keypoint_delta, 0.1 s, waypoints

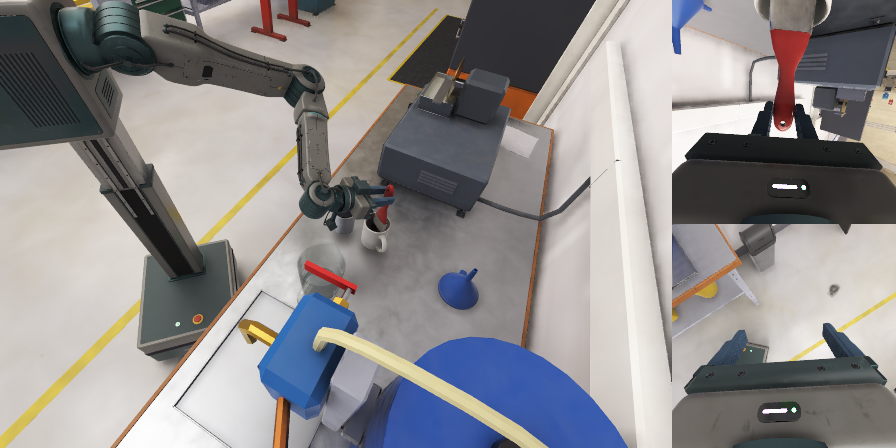R -909 320 160, 24 87 -44, -83 -4 -55, 110. L 169 590 557, 88 28 39, -41 1 91, 30. Camera 1719, 5 79 61, 100 -6 0

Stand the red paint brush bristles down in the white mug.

R499500500500501500500501500 L519493501496523484474523541
